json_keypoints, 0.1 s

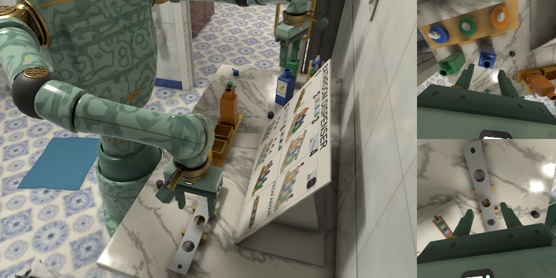R 623 -207 77, 1 -1 -100, -93 -36 0, 60. L 523 364 167, 0 1 -100, -9 -100 -1, 53. Base. Camera 925 -487 638, -50 55 -66, 76 64 -4
{"right": {"points": [622.3, -206.5, 197.1, 660.4, -192.8, 77.3, 585.5, -221.7, 77.0]}, "left": {"points": [522.5, 362.9, 287.2, 520.0, 327.4, 166.9, 526.2, 400.4, 167.6]}, "base": [0.0, 0.0, 0.000]}

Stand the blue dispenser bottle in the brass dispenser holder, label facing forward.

{"right": {"points": [622.2, -206.4, 197.2, 660.3, -192.7, 77.3, 585.4, -221.6, 77.1]}, "left": {"points": [523.4, 362.0, 275.7, 520.1, 317.1, 155.2, 527.9, 409.0, 156.1]}}
